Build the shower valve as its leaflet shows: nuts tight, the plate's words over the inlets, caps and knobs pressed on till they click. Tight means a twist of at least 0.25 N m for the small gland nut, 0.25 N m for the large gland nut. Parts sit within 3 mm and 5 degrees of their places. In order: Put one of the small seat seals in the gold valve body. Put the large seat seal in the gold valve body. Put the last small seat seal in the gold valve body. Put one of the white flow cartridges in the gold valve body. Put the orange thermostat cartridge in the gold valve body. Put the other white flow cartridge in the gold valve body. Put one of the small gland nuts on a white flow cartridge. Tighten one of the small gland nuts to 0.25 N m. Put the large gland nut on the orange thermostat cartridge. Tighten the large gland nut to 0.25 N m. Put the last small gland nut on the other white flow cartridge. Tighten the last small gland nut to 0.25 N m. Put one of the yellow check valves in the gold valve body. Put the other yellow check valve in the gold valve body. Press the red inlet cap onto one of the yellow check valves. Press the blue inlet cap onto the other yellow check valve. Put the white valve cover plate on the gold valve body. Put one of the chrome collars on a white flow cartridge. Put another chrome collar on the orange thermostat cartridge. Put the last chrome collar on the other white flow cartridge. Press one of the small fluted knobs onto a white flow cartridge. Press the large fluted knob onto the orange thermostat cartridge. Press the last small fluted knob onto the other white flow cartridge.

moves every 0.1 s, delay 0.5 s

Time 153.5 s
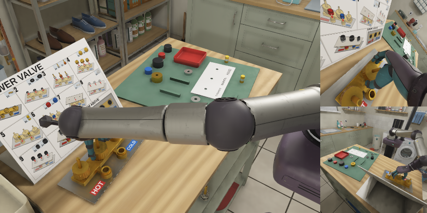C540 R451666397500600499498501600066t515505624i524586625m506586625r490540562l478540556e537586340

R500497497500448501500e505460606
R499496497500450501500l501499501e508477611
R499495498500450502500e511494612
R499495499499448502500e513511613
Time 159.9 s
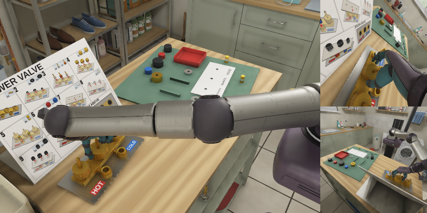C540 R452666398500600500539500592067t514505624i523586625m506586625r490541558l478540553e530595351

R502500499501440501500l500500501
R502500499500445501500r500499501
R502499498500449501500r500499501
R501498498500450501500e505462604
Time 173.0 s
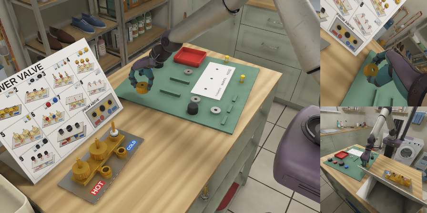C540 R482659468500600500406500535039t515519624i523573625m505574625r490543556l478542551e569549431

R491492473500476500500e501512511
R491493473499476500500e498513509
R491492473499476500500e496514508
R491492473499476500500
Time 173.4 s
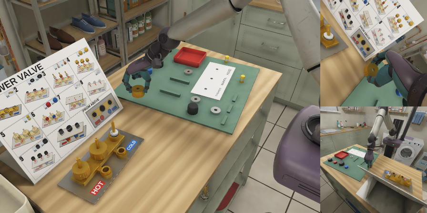C540 R478656459500600500400500507039t515519624i523573625m505574625r490543556l478542551e574553438

R491492474500476500500
R491492474500476500500
R491492473500476500500
R491492473500476500500
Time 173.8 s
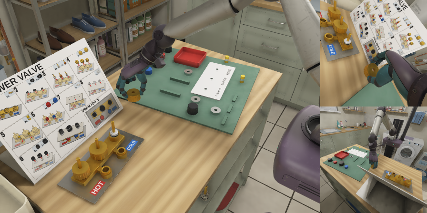C540 R475654451500600500402500481039t514520624i523573625m505574625r490543556l478542551e574556441

R491492473500476500500
R491492474500476500500
R491492473499476501500
R491492473499476500500
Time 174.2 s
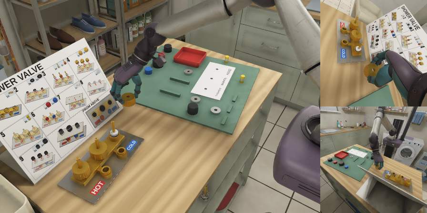C540 R472652442500600500412500453039t514520624i523573625m505574625r490543556l478542551e572560443

R491492473500476500500
R491492473500476500500
R491492474500476500500
R492493475500477500500
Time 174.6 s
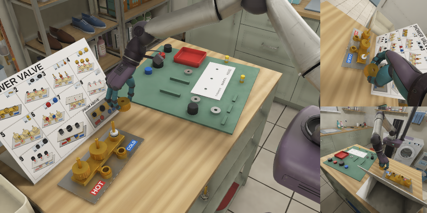C540 R468649431500600500431500427039t514519624i523573625m505574625r490543556l478542551e565567442

R494496480500481500500
R496500485500487500500
R499501492500493500500
hold
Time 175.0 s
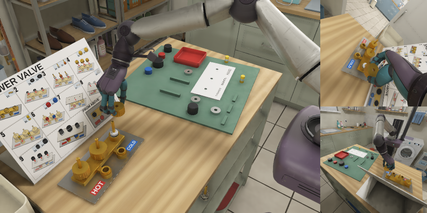C540 R464647422500600500455500411039t514519624i523573625m505574625r490543556l478542551e557572439

hold
hold
hold
R501504501
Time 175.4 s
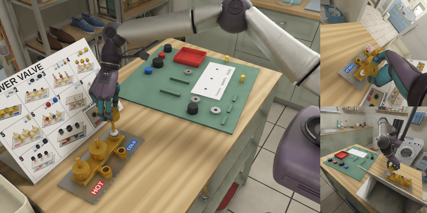C540 R462646416500600500474500403039t514519624i523573625m505574625r490543556l478542551e551575435

R501509502
R501513502
R502515501
R502521500
R502527500
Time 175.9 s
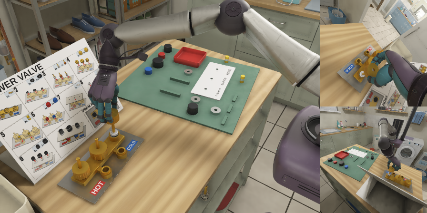C540 R462647415500600500477500403039t514519624i523573625m505574625r490543556l478542551e550576434

R501530500
R502530500t504535488
R501523500
R502515500
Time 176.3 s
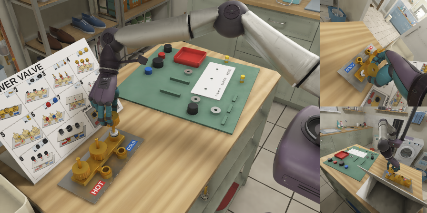C540 R461651415500600500477500403039t514520624i523573625m505574625r490543556l478542551e550578435

R501507500
hold
hold
R501500500500513500500
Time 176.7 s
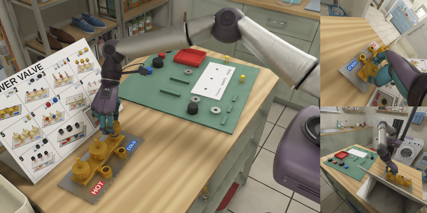C540 R461661415500600500477500403039t514520624i523573625m505574625r490543556l478542551e548583436

R501500500500528500500
R501500500500544500500
R501500500500554500500
R502500500500559500500
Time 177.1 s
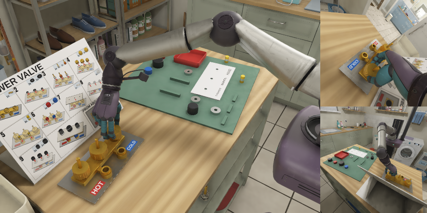C540 R462665415500600500477500403039t514519624i523573625m505574625r490543556l478542551e548586436

R502501499500561500500
R502501499501559500500
R503501500501557500500
R503501500501552500500
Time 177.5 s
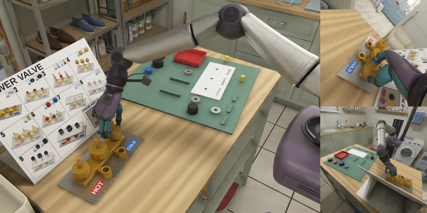C540 R461665415500600500445500417039t515519624i524572625m505573625r490543556l478542551e555575439

R503501500501549500500
R503501501501546499500e470490392
R503501501501545499500
R503501501500546499500e477519392
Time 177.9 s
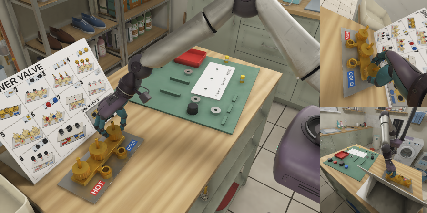C540 R461665415500600499404500473039t513519624i523572625m505573625r490543556l478542551e555556423

R503501501501548499500
R503501500501553498500e483549402
R502500500501557498500
R502500499501561499500
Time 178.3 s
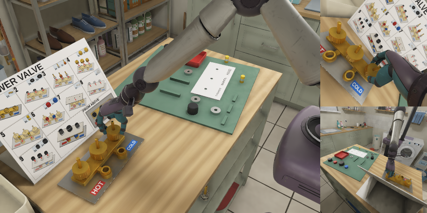C540 R461665415499600499403500524039t513520624i523573625m505574625r490543556l478542551e548549397

R502500499501562499500t501536488m500483495
R502500499501562499500
R502500499500562498500
R502500499500562498500
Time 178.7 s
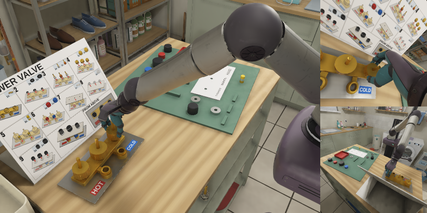C540 R461665415499600498432501573039t516519624i524573625m506574625r490543556l478542551e541557362

R503500499499560498500
R503500499499553499500
R503500499499542499500
R503500499499525499500
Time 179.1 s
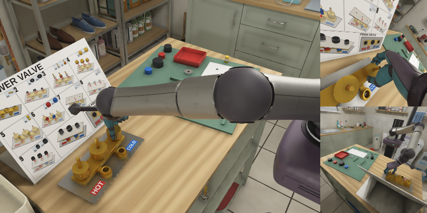C540 R461665415498600500498500600039t514519624i524572625m506573625r490543556l478542551e536578347

hold
R503500498498503500500
Rt505536488m500482494
hold
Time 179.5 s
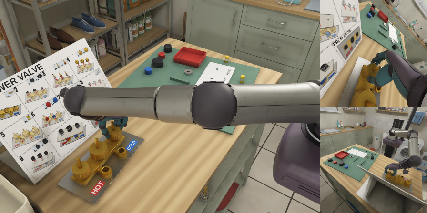C540 R461665416499600501564500577039t513519624i524572625m506574625r490543556l478542551e527593362

Rt503525494i499488498m500488497
R502499499t500506499i500497499m500497499
R502498499t499499500i500501500m499502500
Rt499497500i499504500m499504500
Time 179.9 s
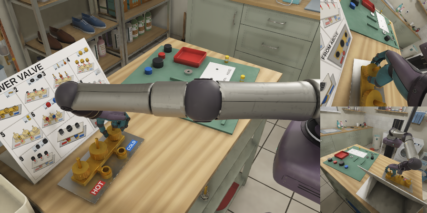C540 R461665416500600501580500560039t513519624i524572625m506574625r490543556l478542551e525598373

R501498499500496500500t499493499i499507500m500507500r500499501l500500501
R502498499500484500500t500492500i499510500m500509500r500498504
R502498500500469500500t501495500i500507500m500504500r500499503l501498505
R502498499500454501500t501499500i500502500m500501500r500499507l500499503
